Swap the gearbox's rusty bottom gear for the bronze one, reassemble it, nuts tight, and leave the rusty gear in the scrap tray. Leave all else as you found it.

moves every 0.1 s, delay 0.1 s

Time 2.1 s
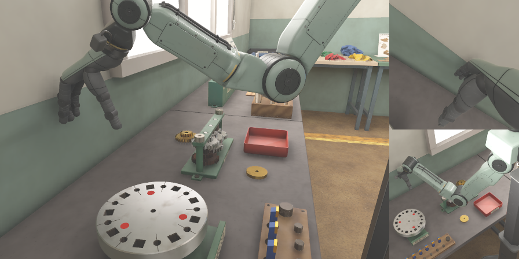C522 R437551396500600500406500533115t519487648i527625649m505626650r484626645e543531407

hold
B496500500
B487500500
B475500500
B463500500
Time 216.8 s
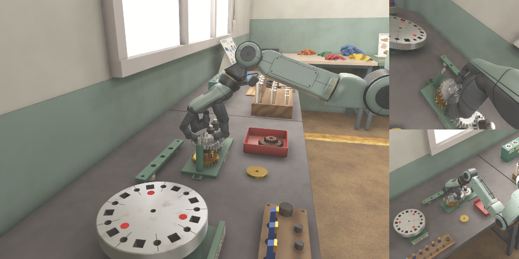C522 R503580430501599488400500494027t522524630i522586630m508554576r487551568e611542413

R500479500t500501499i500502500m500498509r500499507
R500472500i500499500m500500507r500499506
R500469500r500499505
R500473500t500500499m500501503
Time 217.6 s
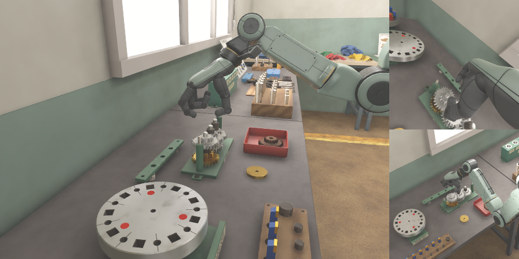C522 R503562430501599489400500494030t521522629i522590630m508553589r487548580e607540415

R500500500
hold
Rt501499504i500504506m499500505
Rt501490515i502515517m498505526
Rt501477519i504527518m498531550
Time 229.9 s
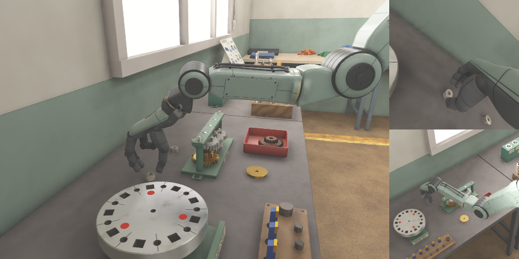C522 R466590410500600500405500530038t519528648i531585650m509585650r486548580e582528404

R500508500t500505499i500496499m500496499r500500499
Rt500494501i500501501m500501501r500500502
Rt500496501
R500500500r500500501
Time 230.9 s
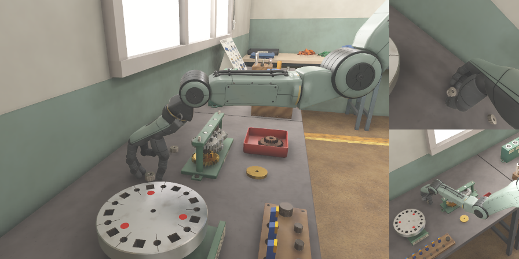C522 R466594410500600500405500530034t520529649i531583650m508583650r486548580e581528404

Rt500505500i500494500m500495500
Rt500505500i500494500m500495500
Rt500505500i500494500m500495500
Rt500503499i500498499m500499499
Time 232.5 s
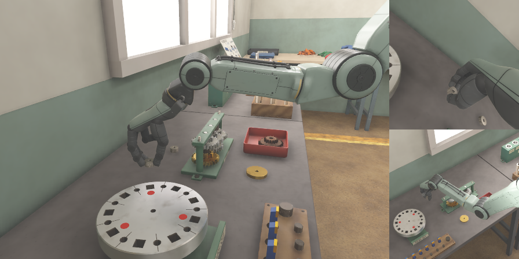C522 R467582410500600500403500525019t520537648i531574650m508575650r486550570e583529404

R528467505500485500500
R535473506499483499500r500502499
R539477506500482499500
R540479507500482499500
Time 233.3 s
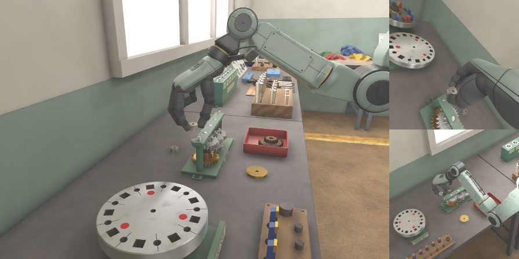C522 R496560415499600500403499476019t520537648i531574650m508575650r486552568e601538410

R506511501500494498500
hold
hold
hold
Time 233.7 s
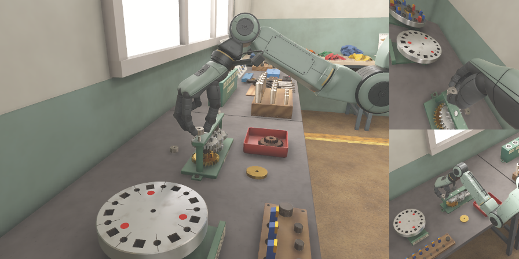C522 R499564415501600501405501469019t520537648i531574650m508575650r486552568e603539411

hold
R501503500
R502507500499500501500
R501510500
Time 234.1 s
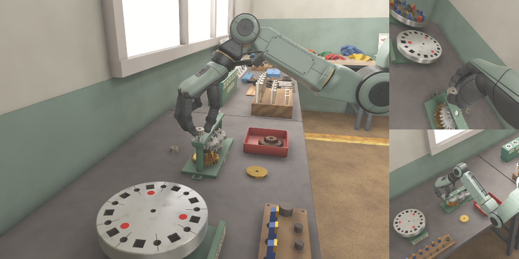C522 R499565415500600500405501469019t520537648i531574650m508575650r486552568e603539411

R501509500500503500500
R500505500500515500500
R500502499500528500500
R501500499500533500500
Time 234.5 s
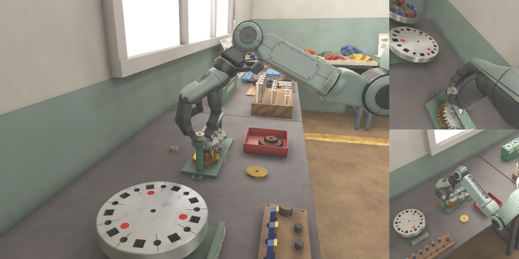C522 R499568415500600499401500484019t520537648i531574650m508575650r486552568e607540410

R501500499500534500500
R501500500501534500500
R501500500501533500500
R501500500501528500500
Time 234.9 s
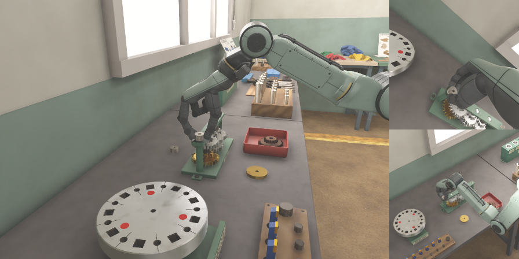C522 R499568415500600499406500535019t520537648i531574650m508576650r486552568e610542405

R501500500500515500500
R501500500500504500500
hold
hold
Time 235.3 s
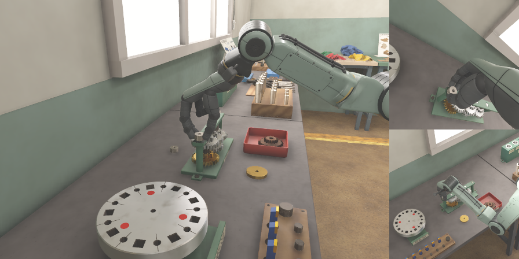C522 R499568415499600500415499553019t520537648i531574650m508576650r486552568e608541403

hold
R500500500500500499500t500507498i499496499m500496498
R499499500t500501500i500499500m500499500
Rt500499500i500501500m500501500
hold
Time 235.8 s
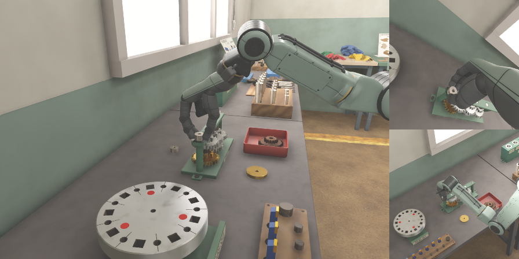C522 R499568415500600500415500553020t520537649i531575650m508576650r486552568e608541403

Rt500500499i500501500m500501500
R497500499500499500500t500499500i500501500m500501500
R487500497500494500500t500496500i500505500m500505500
R477500495500489500500t500493500i500507500m500507500r500498505
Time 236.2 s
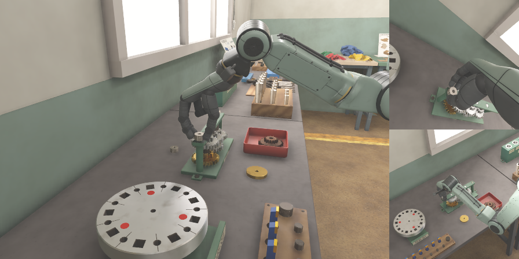C522 R498568415500600500414500551025t519533649i531576650m508578650r486552568e607541403

R474500499500488501500t501495500m500505500r500499506
R477500506500487501500t500499499r500499506
R486500514500487500500r500499506
R497500520500487500500t497504499r500498505
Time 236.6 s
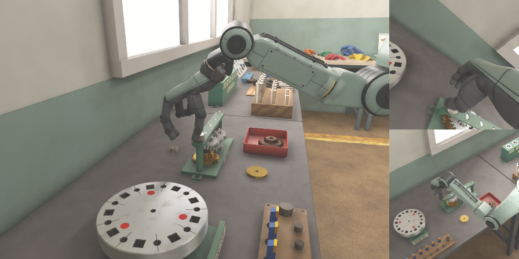C522 R488568415500600500406500534040t523525649i531583650m508584650r486551574e600538404

R509500518500487501500t493503500r500498504
R519500512500487501500t491498500r500499503
R524502500500486500500t493494501
R522502488500486499500t496490502
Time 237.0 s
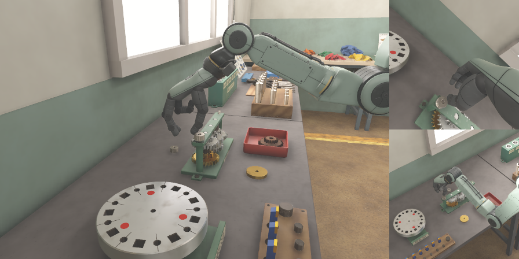C522 R492567421499600500401499516029t518535647i531583650m508584650r487548579e602539408

R513502479500487499500t500491502
R503502475500487500500t503493502
R492501478500487500500t505498501
R484501485499487499500t506501500
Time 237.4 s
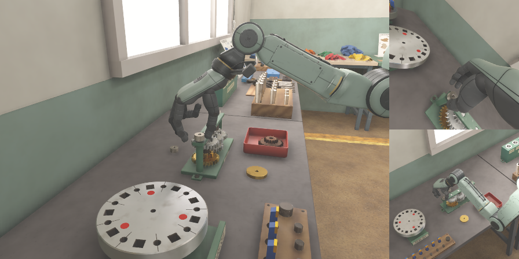C522 R496568412499600500400499495042t514523649i531583650m508584650r487548580e606540407

R480500496499487500500t505505499
R481500506500487500500t503508499
R488500515500487500500t498508499
R497500520500487501500t494507499
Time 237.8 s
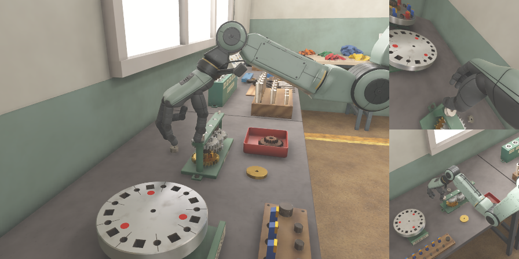C522 R488568410500600500403500475038t528527649i531583650m508584650r487548580e598537409

R510500519500487501500t491501500
R520501513500487500500t492495501
R524502501500487499500t495490502
R522502490499487499500t499487502
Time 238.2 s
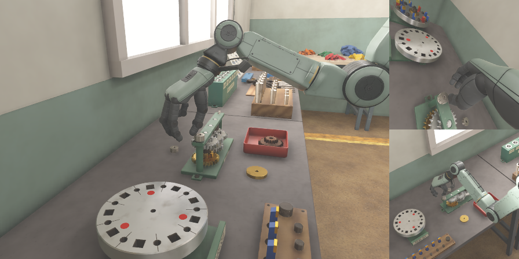C522 R492568417499600500410499457026t515538647i531583650m508584650r487548580e597536413

R515502481499487499500t505489502
R506503477500487499500t509495501
R495503478500487499500t509501501
R486502483499487500500t507506500
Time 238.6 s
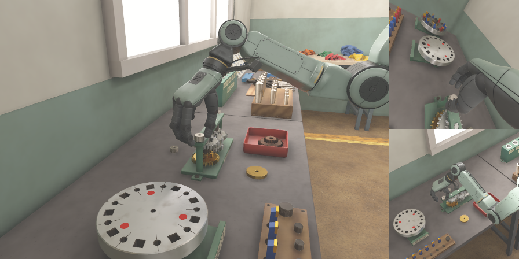C522 R497568409500600500420500439045t517519649i531583650m508584650r487548580e598537413

R482500495499487500500t503509499
R483500506500487500500t499509499
R489500516500487500500t494507499
R499500521500487500500t491502500
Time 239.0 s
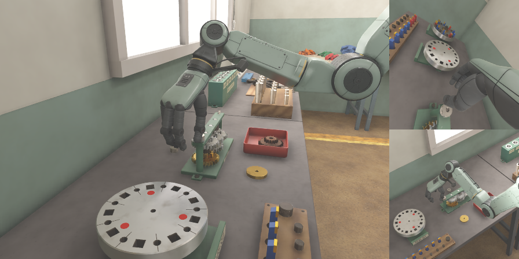C522 R491568407500600500434500425033t527532648i531583650m508584650r487548580e589532414

R511501520500487500500t492496501
R520501514500487500500t494490502
R524502503500487500500t499487502
R524502492500487499500t505487502
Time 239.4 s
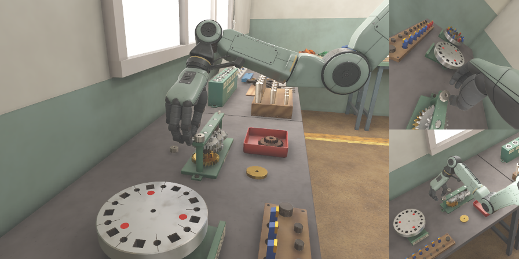C522 R495568413499600500450499413031t511534647i531583650m508584650r487548580e586529418

R518502483500488499500t509494502
R509502478500488499500t510500501
R497502479500487499500t508506500
R487502484499487499500t504510499
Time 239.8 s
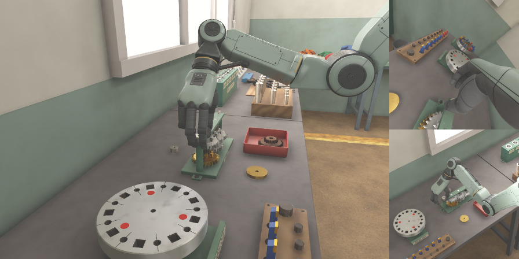C522 R501568406499600500468500405046t521518650i531583650m508584650r487548580e587530416

R481501496499491499500t499511499
R480501508500496500500t494510499
R486500518500498501500t492505500
R495501523t489498500
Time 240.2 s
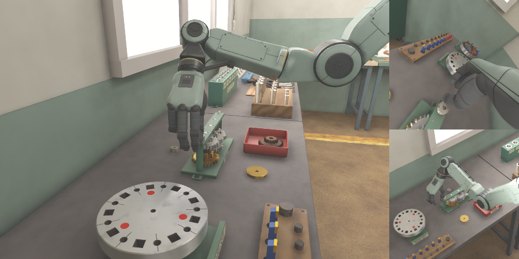C522 R494568405500600500478500402029t528535648i531583650m508584650r487548580e579524417

R506501522t489492501
R515501518t488484503
R520500511t491476505
R521499504t497468507
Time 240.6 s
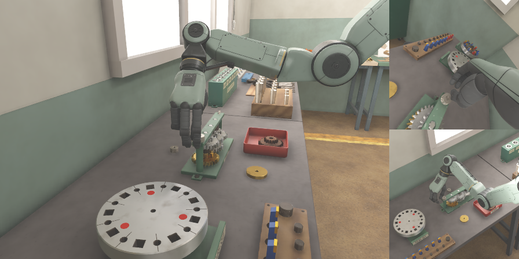C522 R497569410499600499480499402012t514552642i531583650m508584650r487548580e579525419

R518499496t500463507
R515499492t505460507
R517499498t511460506
R515500508t511462504
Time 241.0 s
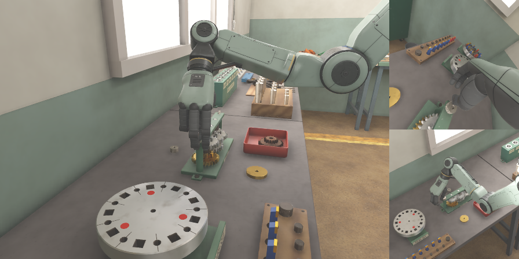C522 R502568405499600499481499402025t509539646i531583650m508584650r487548580e584528417

R506503520t513465502
R495503524t507500501
R486501518t502518500
R483499509t497522500
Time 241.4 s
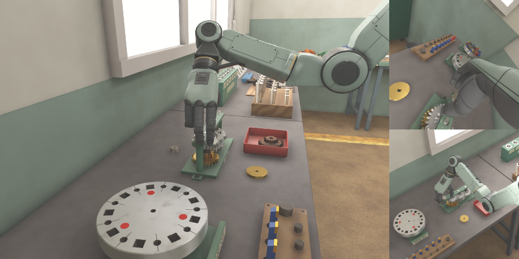C522 R503568414500600499479499402055t522509650i531583650m508584650r487548580e586529419

R489498504t498515499
Rt499507499
hold
R500500501
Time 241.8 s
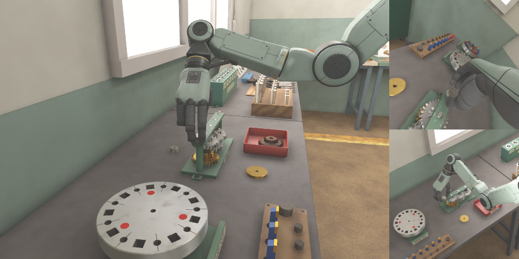C522 R499568415500600500479500402036t520528649i531583650m508584650r487548580e581525421

Rt500501500i500498500m500498500
R500502501t500504500i499495500m500494500
R500503501i500495500
Rt500504500i500495500m500494500
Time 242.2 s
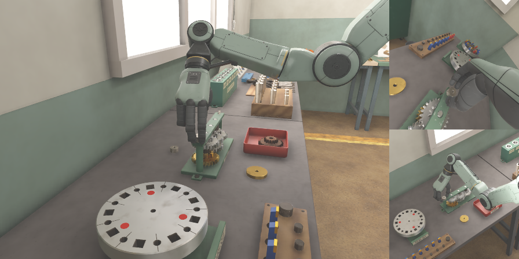C522 R499568415500600500479500402030t520531649i531580650m508580650r487548580e581525421

Rt500504500i500495500m500494500
Rt500504500i500495500m500494500
Rt499504500i500494500m500499500
Rt500501500i500499500m500498499
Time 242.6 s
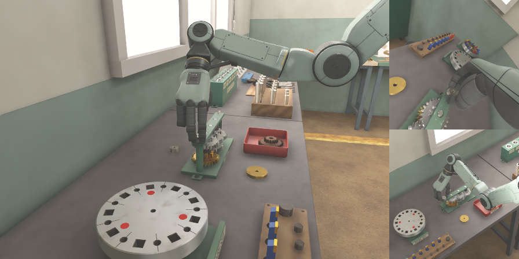C522 R499569415500600500479500402022t520534649i531574650m509574651r487548580e581525421

R500500500t501515496i499494498m499492497r500500498
Rt502526491i498489495m499486494r500500496
Rt502527491i498488495
Rt502527491i498487496m499486494r500500496
Rt502526491r500500497
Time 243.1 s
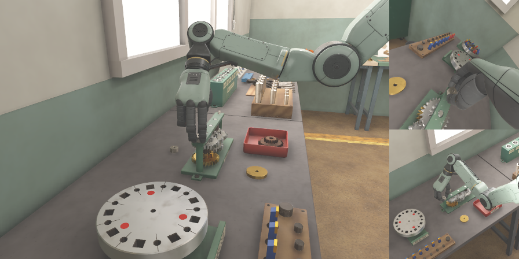C522 R499569415500600500479500402018t520536648i531572649m508573650r487549577e581525421

Rr500500497
Rr500501497
R500500500500502500500
R500500500500511500500r500501497
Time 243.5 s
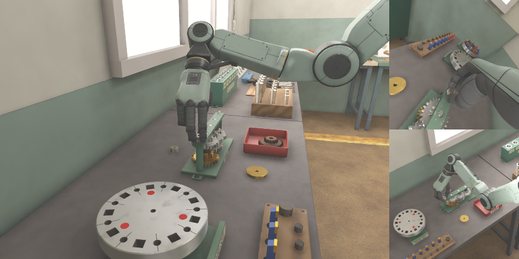C522 R499569415500600500479500402017t520536648i532572650m508573650r487549573e581525421

R500500500500521500500
R500500500501525500500r500501497
R500500500501526500500t503530489i497486495m500485493
R500500500500526500500t503533487i496484494m500483492r500501498
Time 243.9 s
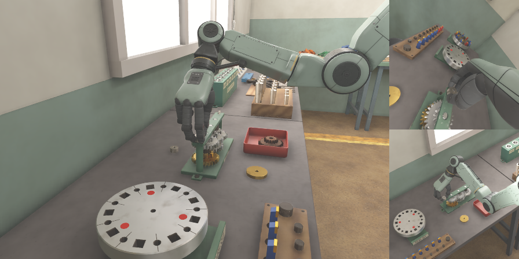C522 R499569415500600500454500411017t520536648i532572650m508573650r486550569e588530419

R500500500500526501500t504536485i496483493m499481491r500501499
R500500500500525501500
R500500500500525500500
R499500500500526500500
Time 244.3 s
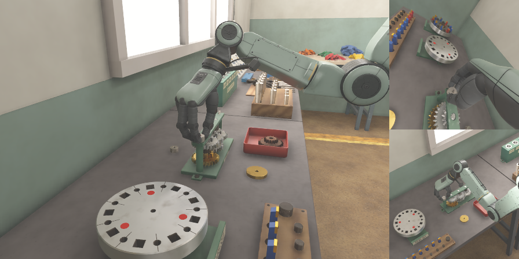C522 R499569415500600500423500436017t520537648i531572650m508573650r486551568e598536415

R499500500501526500500
R500500500501525500500
R500500500500525500500
R500500500500526500500
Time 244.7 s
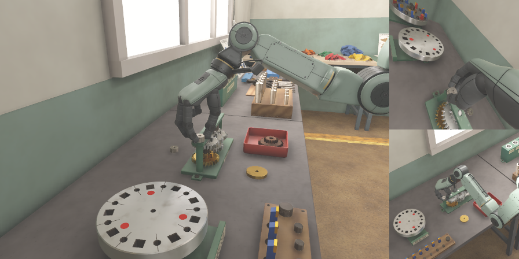C522 R499569415500600500404500471016t520537648i531572650m508573650r486551568e605540410

R500499500500524500500
R500499500500514500500
R500499500501505500500
Rt503533487i497484494m500483492
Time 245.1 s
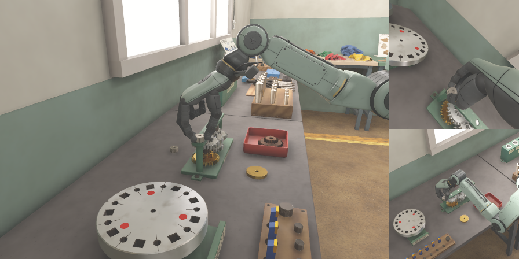C522 R499569415500600500400500503016t520537648i531572650m508573650r486551568e609541407

Rt502526491i497487495m500486494r500501499
Ri497488495m500487494
hold
hold
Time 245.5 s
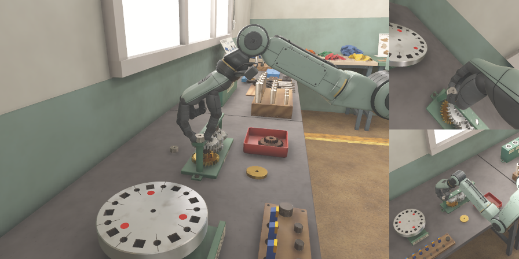C522 R499569415500600501400500504018t520536648i531572650m509573650r486552567e609541407

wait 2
R501499500500511500500
R501499500499522500500
R501499500500525500500t502528490i498486495m499485493r500499501
R501499500500526500500t503531488i498484494m498483492
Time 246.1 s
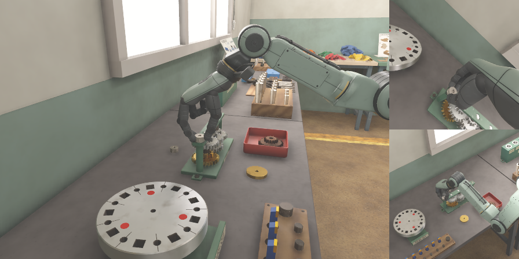C522 R499569415500600500402500520018t519537648i531573650m509573650r486552567e610542406

R500499500500526500500t504534486i497482493m498481491
R500499500500526500500t505536485
R501499500501526500500m499481491
R501499500500526499500t505533487i496484494m499482492
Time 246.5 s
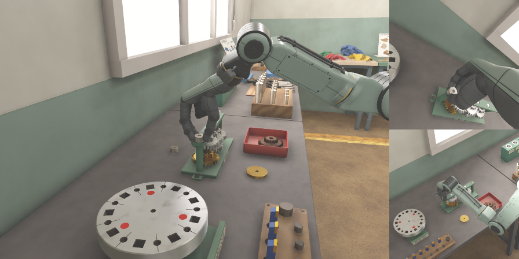C522 R499569415500600500418500557016t519537648i531571649m508573650r486551568e608541402

R500499501500525499500t504526490i497487495m500485493r500501499
R501499501500525499500
R501499500500526500500t504531488i497485494m500484492
R501499500500526500500t504527490i497486495m500485493
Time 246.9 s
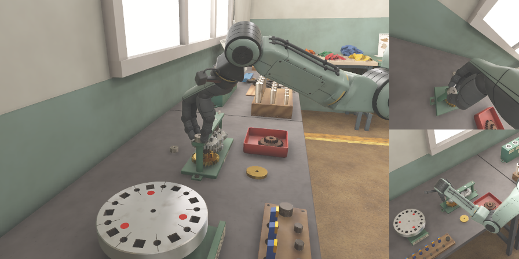C522 R499569415500600500446500584017t519537648i531572650m508573650r486552567e601538399

R501499500500526499500t504526491i497487496
R502499500500524499500t506529490i497486495m499484493
R502499500500515499500t508532488i497484494m498481492
Rt510536485i497483493m498479490r500499501
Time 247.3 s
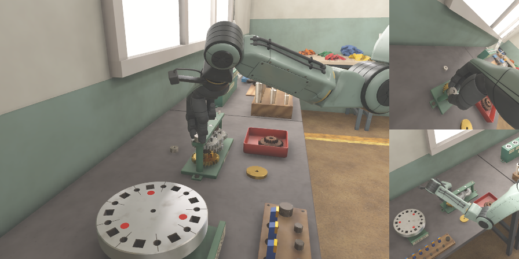C522 R498569415500600500482500598017t515537648i531571650m509574650r486552567e591534396

Rt512536485
hold
Rt510528491i498488496m498484493
R503497500t503510498i499496499m499494498
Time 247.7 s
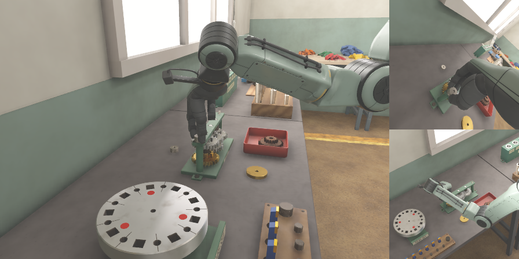C522 R498569415500600501486499599016t514537648i531570649m509574650r486551568e590533396

R503496500t499500500i499500500m499500500
R502497500t499499500i499500500m500501500
Ri499500499
Rt500500499i500500499m501501499
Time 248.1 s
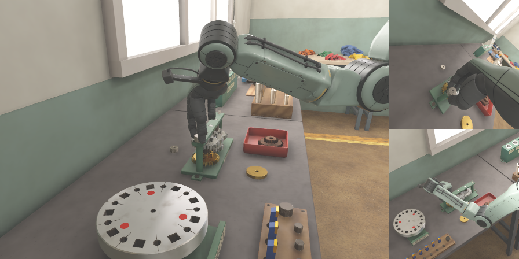C522 R499568415500600500486500599020t514535648i531572650m508576651r486551568e590533396

R501499500499497500500t500498499i500502499m501503499
R501500500499482500500t501494499i499507499m500506499r500499503
R501500500500466500500t503492501i499511500m499507500r500499506
R501500500500460501500t504495501i500509500r500499506
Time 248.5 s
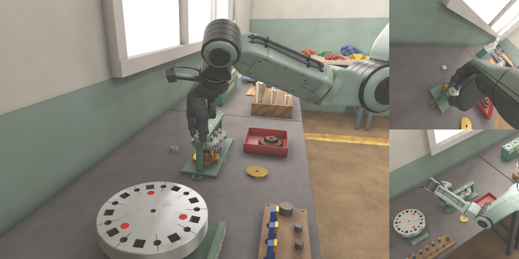C522 R499568415501600500475500597026t515533647i531576649m509579650r486551568e593534397

R500500500500460501500i500504501r500499507
R500500500500461500500i500500501r500499506
R500500500499462500500t501501500r500499505
R500500500499463501500i500499500
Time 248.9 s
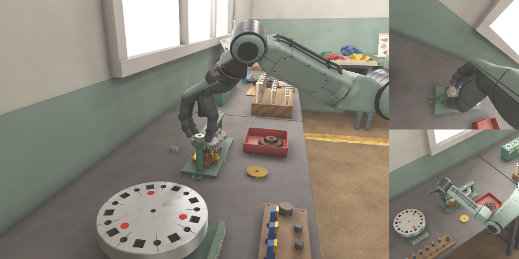C522 R499568415501600501425500566038t518528648i531585650m508584650r487549577e605540401

R500500500500464501500
R500499500500465501500t501500500
R500500500499465501500
R500500500499465500500
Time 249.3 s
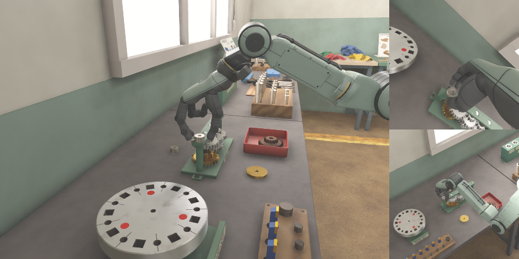C522 R499568415501600501402501517036t519529648i531583650m508584650r487549579e609541406

R500499501499465500500
R499499501499464500500
R499500501499472501500
R499499500499487501500
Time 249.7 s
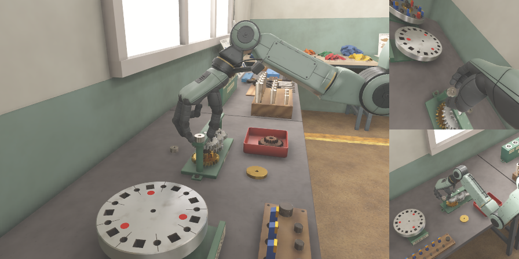C522 R499568415501600501407501464036t519528648i531583650m508584650r487549579e604539411

hold
hold
hold
R500500501
